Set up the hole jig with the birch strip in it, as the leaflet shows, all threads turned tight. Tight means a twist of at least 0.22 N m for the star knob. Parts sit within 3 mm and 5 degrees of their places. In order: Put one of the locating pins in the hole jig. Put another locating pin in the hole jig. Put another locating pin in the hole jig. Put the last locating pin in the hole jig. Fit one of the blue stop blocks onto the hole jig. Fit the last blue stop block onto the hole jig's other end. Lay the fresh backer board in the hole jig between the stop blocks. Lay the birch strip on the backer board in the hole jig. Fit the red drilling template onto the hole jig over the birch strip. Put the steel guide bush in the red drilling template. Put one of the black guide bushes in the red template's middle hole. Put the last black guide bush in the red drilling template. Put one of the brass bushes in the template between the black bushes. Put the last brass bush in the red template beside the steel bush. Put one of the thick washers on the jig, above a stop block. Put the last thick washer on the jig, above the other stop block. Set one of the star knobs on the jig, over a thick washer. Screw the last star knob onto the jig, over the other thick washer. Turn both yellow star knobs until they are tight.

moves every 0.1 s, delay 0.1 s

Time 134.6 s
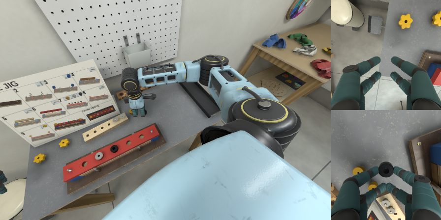C555 R468628334499600500514500401023t519481630i519520631m481506626r481495626e545568339 L364615251500600500580500560020t519518631i519482631m481482631r481518631e388543179

R504466439
R504472434
R504480433
R504487437
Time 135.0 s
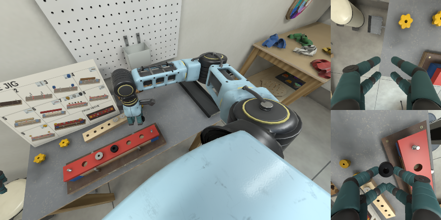C555 R469618316500600501514501401023t519481630i519520631m481506626r481495626e543566340 L364615251500600500580500560020t519518631i519482631m481482631r481518631e388543180

R504497449
R503505464
R503507479
R502505490
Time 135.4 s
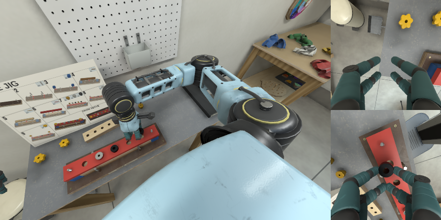C555 R470617301500600501514501401023t519481630i519520631m481506626r481495626e536568339 L364615251500600500580500560020t519518631i519482631m481482631r481518631e388543180

hold
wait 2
R501500500
R501502500
R502504501
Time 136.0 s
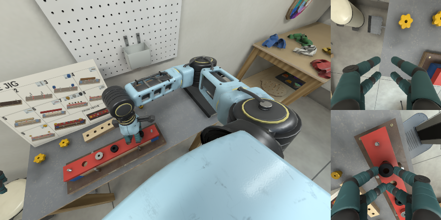C555 R470618299500600500514500401023t519481630i519520631m481506626r481495626e535569339 L364615251500600500580500560020t519518631i519482631m481482631r481518631e388543180

R502505501
R502504501
R501504500
R501504500t500517494
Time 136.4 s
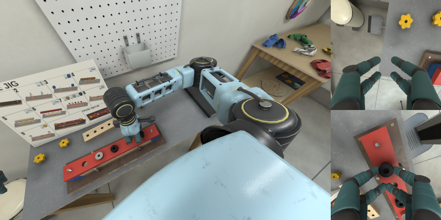C555 R470619300500600500514500401023t519481630i519520631m481506626r481495626e536569339 L364615251500600500580500560020t519518631i519482631m481482631r481518631e388543180

R501505499
R501505500
R501505500
R501505500
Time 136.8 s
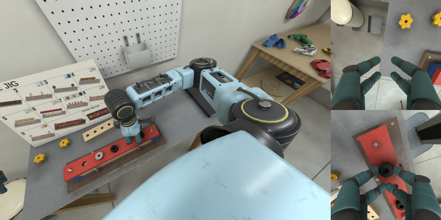C555 R470621300500600500514500401023t519481631i519520631m481506626r481495626e536570339 L364615251500600500580500560020t519518631i519482631m481482631r481518631e388543180

hold
hold
R501501500
hold
hold
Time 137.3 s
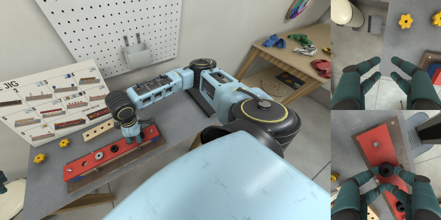C555 R470622300500600500514500401023t519481631i519520631m481506626r481495626e536571338 L364615251500600500580500560020t519518631i519482631m481482631r481518631e388543180

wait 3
R502500500
hold
hold
Rt500513496i500479492m500491496r500509496
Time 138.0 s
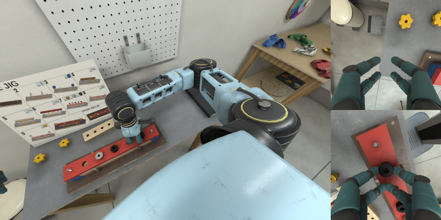C555 R470622300500600500514500401023t519481631i519520631m481506626r481495626e536571338 L364615251500600500580500560020t519518631i519482631m481482631r481518631e388543180

R502499500t500504499i500493498m500497499r500503499
Rt500499500i500501500m500501500r500499500
R501498500t500497500i500503500m500503500r500497500
R501498500t500495500i500505500m500505500r500495500
